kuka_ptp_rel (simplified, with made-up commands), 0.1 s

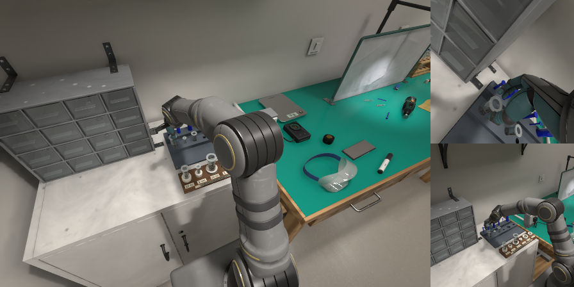R joints 7 22 15 96 -21 26 22, 584 50 77, 0 0 -100, 100 -1 0, 39, tips 12 14 105, 20 65 106, 6 65 105. Torso joints 538. Base. Head -24 46. Camera 13 126 603, 63 -28 -72, -41 -91 0

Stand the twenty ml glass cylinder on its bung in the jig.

PTP_REL {A1 -0.25, A2 0.12, A3 -0.24, A4 0.26, A5 -0.23, A6 -0.38, A7 0.32}
GRIP(28.4)
SET_thumb({thumb_x 0.0, thumb_y 1.0, thumb_z 0.0})
SET_index({index_x 0.0, index_y -1.3, index_z 0.0})
SET_middle({middle_x 0.0, middle_y -1.3, middle_z 0.0})
